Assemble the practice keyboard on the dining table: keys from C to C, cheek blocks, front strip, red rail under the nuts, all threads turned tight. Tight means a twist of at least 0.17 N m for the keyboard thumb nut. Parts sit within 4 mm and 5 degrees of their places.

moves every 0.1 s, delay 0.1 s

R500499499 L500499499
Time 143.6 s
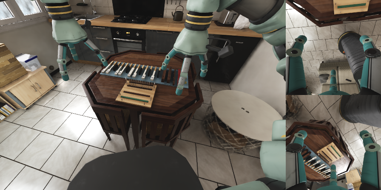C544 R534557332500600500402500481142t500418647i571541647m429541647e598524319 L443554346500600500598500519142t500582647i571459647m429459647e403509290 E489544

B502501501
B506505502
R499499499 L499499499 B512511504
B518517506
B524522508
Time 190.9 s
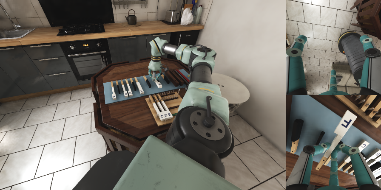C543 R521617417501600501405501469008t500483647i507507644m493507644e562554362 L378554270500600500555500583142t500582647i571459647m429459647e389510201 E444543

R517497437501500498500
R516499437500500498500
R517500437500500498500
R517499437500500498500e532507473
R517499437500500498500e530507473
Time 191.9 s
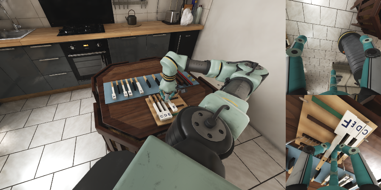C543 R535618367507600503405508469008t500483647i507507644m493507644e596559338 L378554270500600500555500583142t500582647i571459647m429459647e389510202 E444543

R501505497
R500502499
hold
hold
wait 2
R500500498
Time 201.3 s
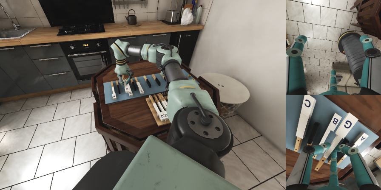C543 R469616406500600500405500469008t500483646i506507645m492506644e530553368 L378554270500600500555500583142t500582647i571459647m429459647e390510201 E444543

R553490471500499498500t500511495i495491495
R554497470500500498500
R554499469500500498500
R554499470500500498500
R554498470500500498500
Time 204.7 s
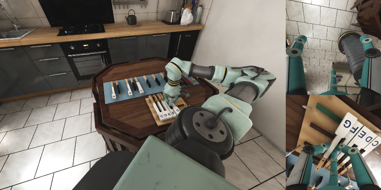C543 R542624367508600503406508468008t500483647i506506645m492506644e600561333 L378554270500600500555500583142t500582647i571459647m429459647e389510202 E444543

R500501499t500507497i498496497m502497498
R499499498t500501499i506500500m494501501
Rt500497500i512504502m490504503
Rt500496500i513504502m489504503
Ri511504502m491504502
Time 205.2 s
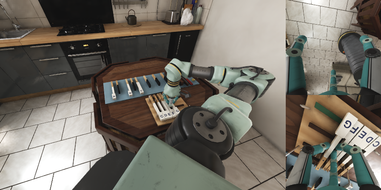C543 R542625367508600503406508468018t500480647i513509646m487509646e600561333 L378554270500600500555500583142t500582647i571459647m429459647e389510202 E444543

Ri504502501
hold
Ri499500500m497502501
Rm497503501
R499497499m498503501
hold
R499497499500500500500
hold
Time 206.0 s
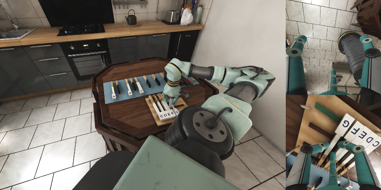C543 R542625367508600503405508468027t500478647i519511647m481510646e600561333 L378554270500600500555500583142t500582647i571459647m429459647e389510202 E444543

Rm499503501
hold
R500498499m500503501
R499490499m500504501
R496482500
R485473504m500501500
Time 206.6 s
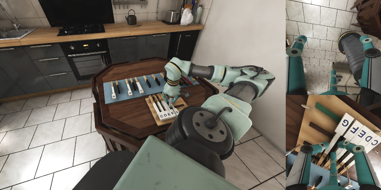C543 R541623367508600503405508468028t500478647i519511647m481513647e599561333 L378554270500600500555500583142t500582647i571459647m429459647e389510202 E444543

R471471510500500501500m501498500
R455477516m501497499
R445488520499500502500
R439496522
R438498522
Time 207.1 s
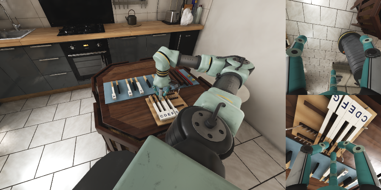C543 R524614374506600502405507468027t500478647i519511647m482511647e589557345 L378554270500600500555500583142t500582647i571459647m429459647e389510202 E444543

R438498522500500502500
R438498522
R438498522500500502500e440490528
R438498522500500502500e438489524
R437498522e438489520
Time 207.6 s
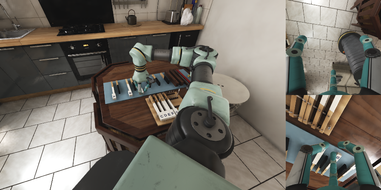C543 R496615384505600501405505468027t500478647i519511647m482510646e563554361 L378555270500600500555500583142t500582647i571459647m429459647e389510202 E444543

R438498522500500502500
R438498522500500502500
R438498522500500502500
R438498521500500502500
R439499521500500502500
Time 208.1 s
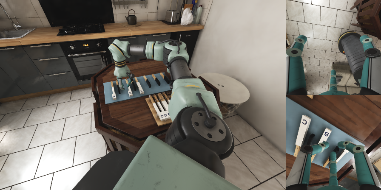C543 R467614394502600500405502469027t500478647i519511647m482510646e535550368 L378554270500600500555500583142t500582647i571459647m429459647e389510201 E444543

R446505519
R455511516501500502500
R472517510
R486519504
R497515501
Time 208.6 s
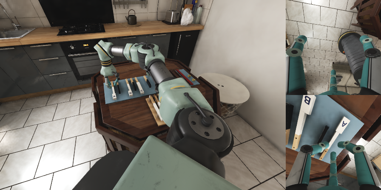C543 R446619402500600499405500468027t500478647i519511647m482510646e508552366 L379554270500600500555500583142t500582647i571459647m429459647e390510201 E444543

R500507499
hold
R500499498
hold
hold
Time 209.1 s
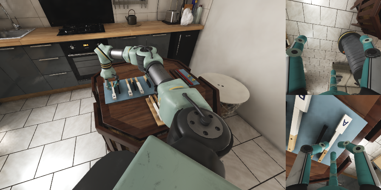C543 R446622402500600500405500468027t500478647i519511647m482510646e506555366 L379554270500600500555500583142t500582647i571459647m429459647e390510201 E444543

hold
R501502499
R501506499
R501513499500501500500
R501517499
R501517499
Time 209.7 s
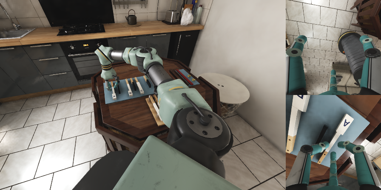C543 R446625402500600500405500469027t500478647i519511647m482510646e506556366 L379554270500600500555500583142t500582647i571459647m429459647e390510201 E444543

R501513499
hold
hold
hold
Rt500504500i496498500m503498500
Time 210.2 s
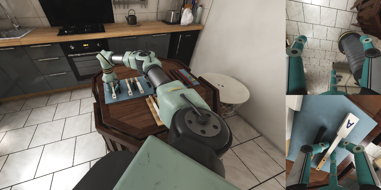C543 R446631403500600500405500469027t500478647i519511647m482510646e505559365 L379554270500600500555500583142t500582647i571459647m429459647e390510201 E444543

Rt500505500i496497500m504498500
Rt500505500i495497500m504498500
Rt500505500i495497500m504498500
Rt500500499i499500500m504497500
Rm504497500
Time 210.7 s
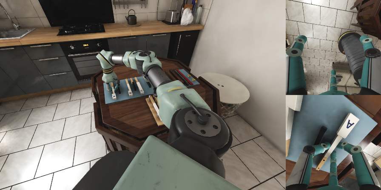C543 R446631403500600500405500469018t500483647i514509647m485509647e505559365 L379554270500600500555500583142t500582647i571459647m429459647e390510201 E444543

Rt500500499m505496499
Rt500505499i496497498m503498498
Rt500509497i491494496m506496496
Rt500512495i487492493m509494494
Ri490492494m509492494
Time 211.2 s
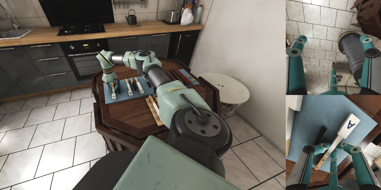C543 R446631403500600500405500469013t500483647i511508646m490508646e505559365 L379554270500600500555500583142t500582647i571459647m429459647e390510201 E444543

Rt500512495i494492496m507492495
Rt500511495i497493497m505492496
Ri497492497
Rm504491496
hold
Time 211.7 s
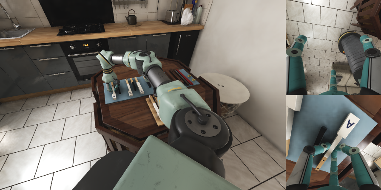C543 R446631403500600500405500469008t500483647i507507644m493507645e505559365 L379554270500600500555500583142t500582647i571459647m429459647e390510201 E444543

hold
R500496498i498492498m503490497
R500493498
R501486498
R503478498i499491497m502490496
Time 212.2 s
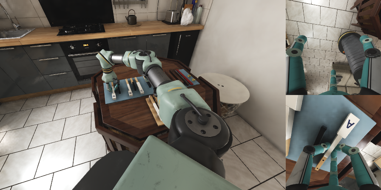C543 R446630402500600500405500469008t500483647i507506645m492506645e505559365 L379554270500600500555500583142t500582647i571459647m429459647e390510201 E444543

R511464495
R521454492
R537457487
R549468483500500499500t500513494i500492498m501491497
R558483480500500498500
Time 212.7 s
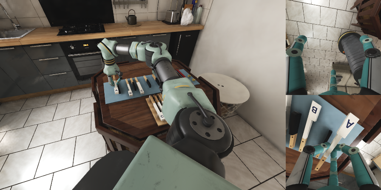C543 R455614400500600500405500469008t500482647i507506645m492506645e516551368 L379554270500600500555500583142t500582647i571459647m429459647e390510201 E444543

R561492478
R562497478500500498500
R562498478
R561498478500499498500
R562498478
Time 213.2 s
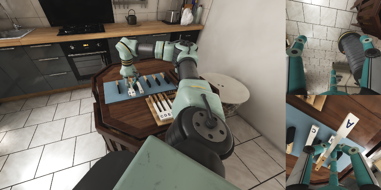C543 R482611391502600501405502469008t500483647i507506645m492506645e545550367 L378554270500600500555500583142t500582647i571459647m429459647e389510201 E444543

R562498478500500498500
R562498479500500498500
R562499478
R562499478500500498500
R562499478500500498500e548515466
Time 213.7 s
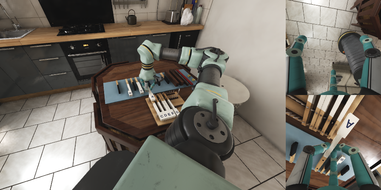C543 R510611382504600501405504468008t500483647i507506645m492506645e572554357 L378554270500600500555500583142t500582647i571459647m429459647e389510202 E444543

R562498478500500498500
R561499478500500498500
R561500479
R554505481500500498500e536507460
R545511484e529508464
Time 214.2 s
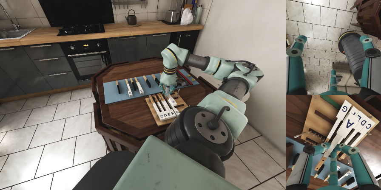C543 R539612373506600502405507469008t500483647i507506645m492506645e594560340 L378554270500600500555500583142t500582647i571459647m429459647e389510202 E444543

R529517489e516510477
R515519494
R504514498
R501508499
R500502499
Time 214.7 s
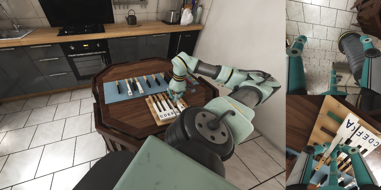C543 R549619370507600502405508469008t500483647i507506645m492506645e602564329 L378554270500600500555500583142t500582647i571459647m429459647e389510202 E444543

hold
hold
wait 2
R499499499499499500500
R499500499
R499502499
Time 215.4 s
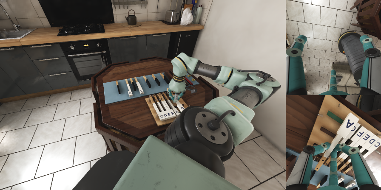C543 R548620370507600501405507468008t500483647i507506645m492506645e602564329 L378554270500600500555500583142t500582647i571459647m429459647e389510202 E444543

R500504499
R500505499
R501506499500499500500
R501506499
R501506499
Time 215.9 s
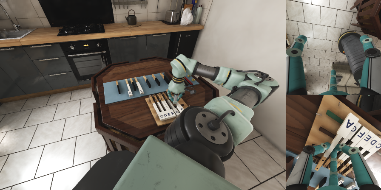C543 R548622370508600501406507467008t500483647i507506645m492506645e602564329 L378554270500600500555500583142t500582647i571459647m429459647e389510202 E444543

R500505498
R500504498500501500500t500510495i499496499m502495498
Rt500504499i500498500m500498500
R500500498t500499500i501500500m499500500
Rt500498500i502501500m498501500
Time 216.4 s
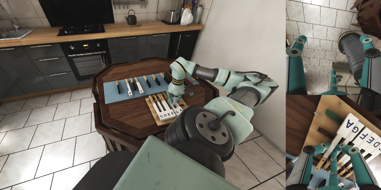C543 R548625370508600500406507467009t500482647i507507645m492506645e602565329 L378554270500600500555500583142t500582647i571459647m429459647e389510202 E444543

Rt500497500i503501500m497501500
R500498499t500496499i504502500m496502500
Ri507503501m493503501
Rt500500499i507503501m493503501
Ri506502501m494503501
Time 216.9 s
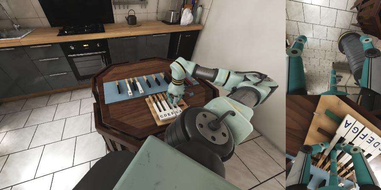C543 R548625369508600500406507468019t500477647i512509645m488508645e602565329 L378554270500600500555500583142t500582647i571459647m429459647e389510202 E444543

R500498499i504501501m494503501
R499498499i504501501m495503502
Ri502501501m495503502
hold
hold
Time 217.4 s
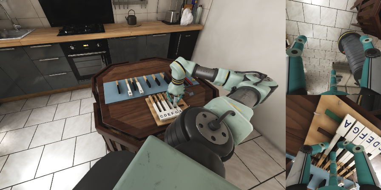C543 R548625370508600500406507468026t500478646i518510647m482509646e602565330 L378554270500600500555500583142t500582647i571459647m429459647e389510202 E444543

R499491499m496504502
R496484501
R485479507
R473480514m502499500
R460486522500500501500m503498499e469494538
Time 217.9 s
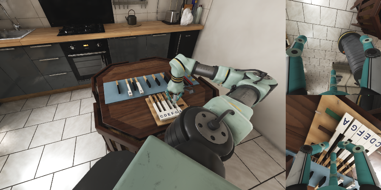C543 R546621370508600500406507468029t500478646i519511647m479513648e601563331 L378554270500600500555500583142t500582647i571459647m429459647e389510202 E444543

R451493526e461494543
R447497529500500502500
R445498530500500502500
R446498529
R445498529501500502500
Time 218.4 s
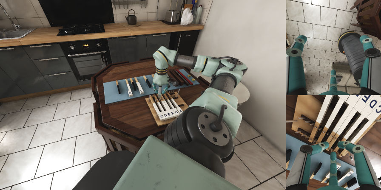C543 R525618382506600500406506468027t500478646i519511647m481511647e584559349 L378554270500600500555500583142t500582647i571459647m429459647e389510202 E444543

R446498529501500502500
R446498530
R446498529500501502500
R445498529500501503500e439487521
R445498529e438490517
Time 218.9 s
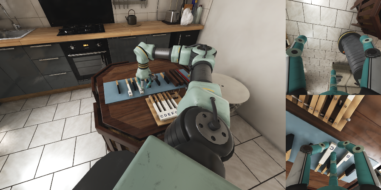C543 R500618396504600499405504468027t500478646i519511647m481511647e559552363 L378554270500600500555500583142t500582647i571459647m429459647e389510202 E444543

R447498529501500502500e437493513
R452500526501500502500e440497509
R459503522
R473508514
R486512507
